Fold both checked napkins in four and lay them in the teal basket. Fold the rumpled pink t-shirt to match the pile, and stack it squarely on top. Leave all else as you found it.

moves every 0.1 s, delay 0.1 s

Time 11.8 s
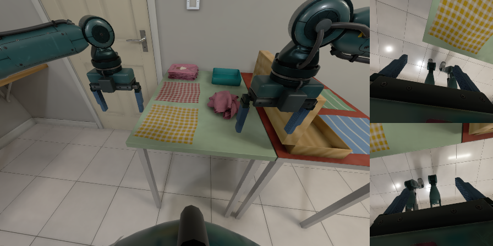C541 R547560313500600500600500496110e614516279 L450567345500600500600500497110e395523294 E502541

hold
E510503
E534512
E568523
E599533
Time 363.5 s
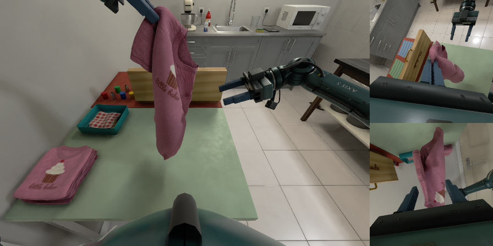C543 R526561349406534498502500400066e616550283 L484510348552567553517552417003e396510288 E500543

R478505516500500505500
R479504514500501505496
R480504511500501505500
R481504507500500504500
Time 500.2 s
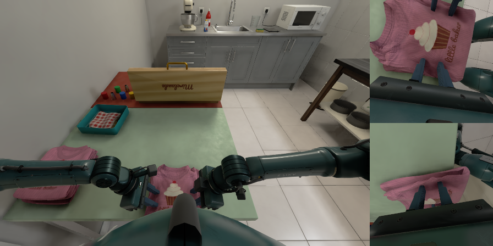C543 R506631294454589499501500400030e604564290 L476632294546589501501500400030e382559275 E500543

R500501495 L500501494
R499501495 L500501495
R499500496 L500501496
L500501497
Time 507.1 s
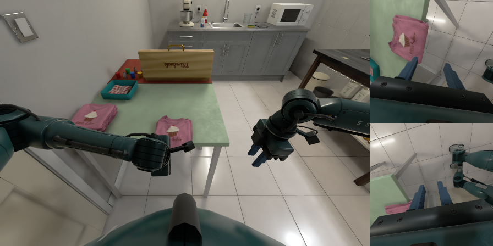C543 R554600314486599500501500400030e625538272 L485610323505583555504555417063e408552301 E500543

L504511508512497506500
L504511507512497506503
L504512508512497506500
L504512508512497506500e524509505
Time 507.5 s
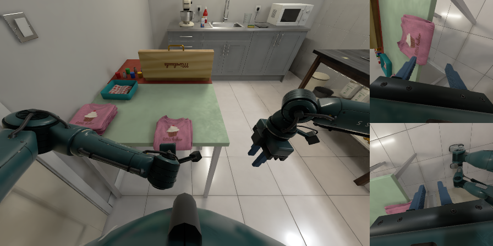C543 R554600314486599500501500400030e625538272 L487615326496572569502569428070e418557304 E500543

L503512507511496504500
L503512507511496503503
L503512507510495503500
L503512508510495502500
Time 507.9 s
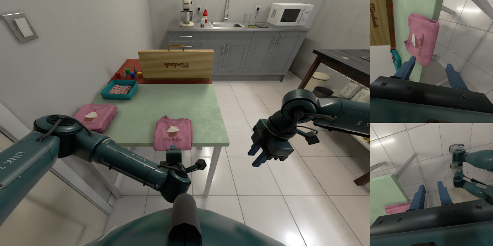C543 R554600314486599500501500400030e625538272 L489620330488559580501580441073e427562305 E500543

L502512508510496502500
L502512507510496502504
L502512507510495503500
L502513507510495503500
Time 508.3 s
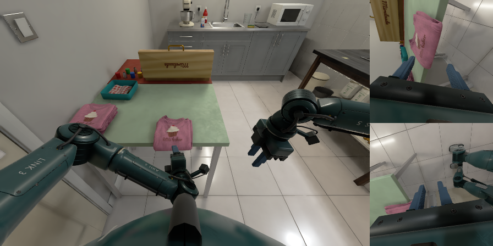C543 R554600314486599500501500400030e625538272 L490625333480546587502589454077e434568304 E500543

L502512508510495503500
L501512507510496502503
L501513507510496502500
L501512507509496502500
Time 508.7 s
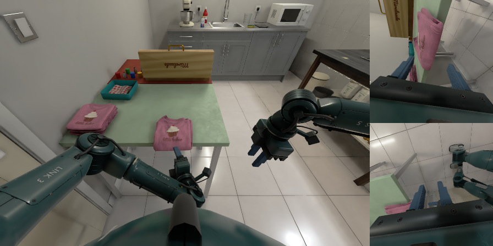C543 R554600314486599500501500400030e625538272 L490630336472532591501595467080e442575301 E500543

L501507504505497501500
L500502501502499501500
L500500500
hold
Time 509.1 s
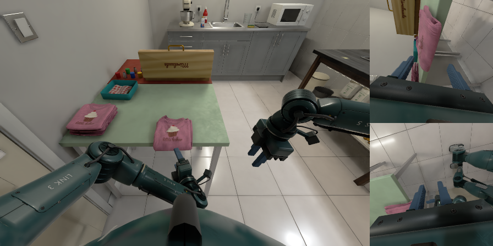C543 R554600314486599500501500400030e625538272 L491633338468523592500597476080e447579299 E500543

L500500501
L498501506
L495501512
L494500514e496494504
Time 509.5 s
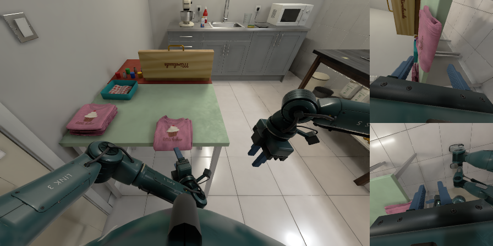C543 R554600314486599500501500400030e625538272 L490634340468523592500597476080e446579299 E500543

L494500514e497493504
L494500514
L494501514
L494500515
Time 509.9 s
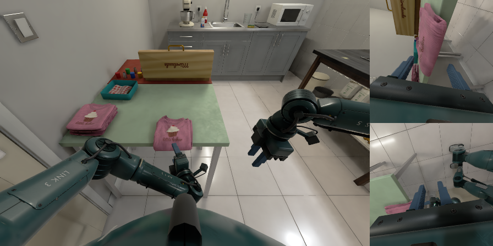C543 R554601314486599500501500400030e625538272 L488634346468523592500597476080e445577300 E500543

L494500515
L495500514
L495500514
L495501514
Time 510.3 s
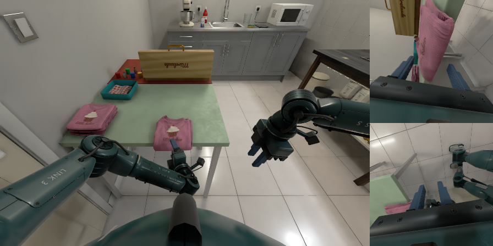C543 R554601314486599500501500400030e625538272 L485634352468523592500597476080e443576301 E500543

L494501513
L496500508
L499500503
hold
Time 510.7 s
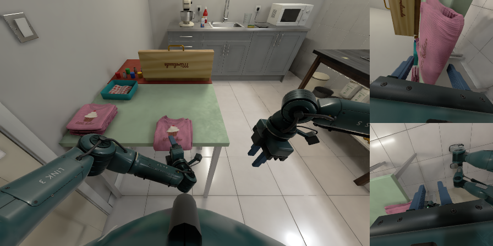C543 R554601314486599500501500400030e625538272 L484634357468523592500597476080e442575301 E500543

hold
L500500500500500500494
hold
L500499500500500500496
hold
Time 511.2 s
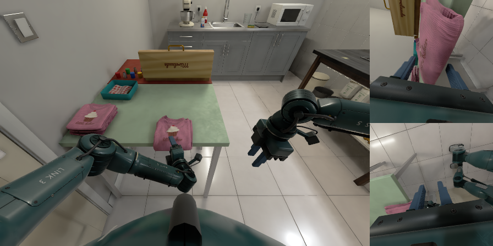C543 R554601314486599500501500400030e625538272 L484634357468523592500597476071e442575301 E500543

hold
L500500500500500500494
hold
L500500500500500500496
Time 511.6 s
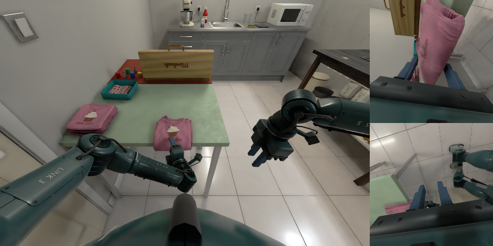C543 R554601314486599500501500400030e625538272 L484634357468523592500597476065e442575301 E500543

hold
L500500500500500500494
L500499500
L500499501500500500494
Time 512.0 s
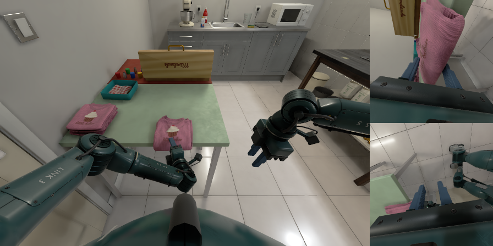C543 R554601314486599500501500400030e625538272 L484634357468523592500597476055e442575301 E500543

L500499501
L500499501500500500494
L500498500
L500498500500500500494
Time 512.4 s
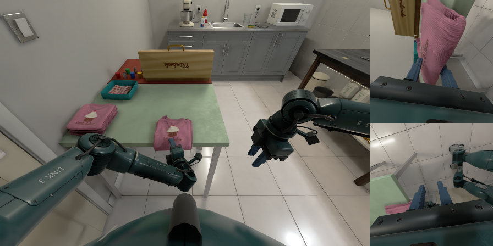C543 R554601314486599500501500400030e625538272 L484633357468523592500597476043e442574301 E500543

hold
L500499501500500500494
L500498501
L500498501500500500494
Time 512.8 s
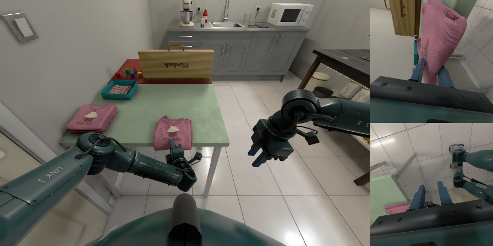C543 R554601314486599500501500400030e625538272 L484633357468523592500597476031e442574301 E500543

L500498500
L500498500500500500494
hold
L500499501500500500494
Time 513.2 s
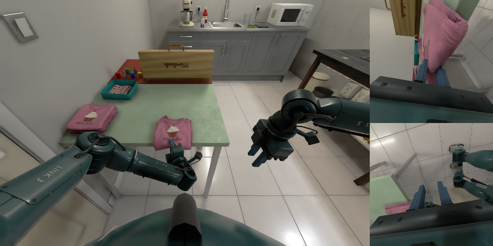C543 R554601314486599500501500400030e625538272 L484632357468523592500597476019e441574302 E500543

L500498501
L500498500500500500496
L500498500
L500499500500500500497
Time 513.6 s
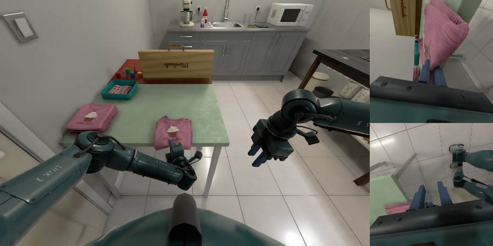C543 R554601314486599500501500400030e625538272 L484631357468523592500597476009e441573302 E500543

L500499500
hold
hold
L500500500500500500497
hold
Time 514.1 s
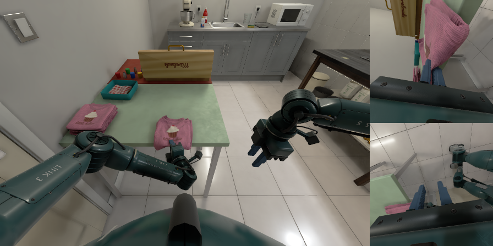C543 R554601314486599500501500400030e625538272 L484631357468523592500597476005e441573302 E500543

hold
L500494500500500500504
L500488501e498490505
L500484502
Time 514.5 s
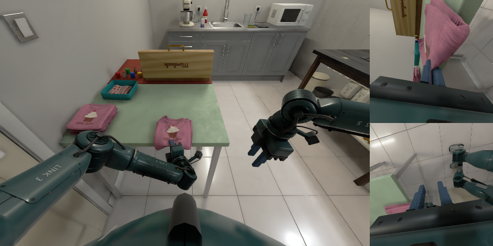C543 R554601314486599500501500400030e625538272 L484630357468523592500597476005e441573302 E500543

L500484502
L500483503
L500483504
L500482504
